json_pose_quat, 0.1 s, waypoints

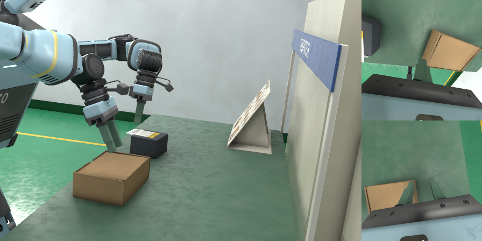R 553 -140 199, 42 5 -91, 13 -99 0, 40. L 473 211 178, -5 -21 -98, 14 -97 20, 0. Base. Camera 1014 -1147 552, -27 93 -24, 95 29 9
{"right": {"position": [0.553, -0.140, 0.199], "rotation": [0.014, -0.975, -0.063, -0.214], "gripper": 0.040}, "left": {"position": [0.473, 0.211, 0.178], "rotation": [0.103, 0.992, 0.067, -0.033], "gripper": 0.000}, "base": [0.000, 0.000, 0.000]}

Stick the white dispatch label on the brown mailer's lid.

{"right": {"position": [0.550, -0.141, 0.201], "rotation": [0.014, -0.974, -0.063, -0.216]}, "left": {"position": [0.469, 0.210, 0.180], "rotation": [0.100, 0.992, 0.066, -0.035]}, "base": [-0.064, -0.047, 0.175]}
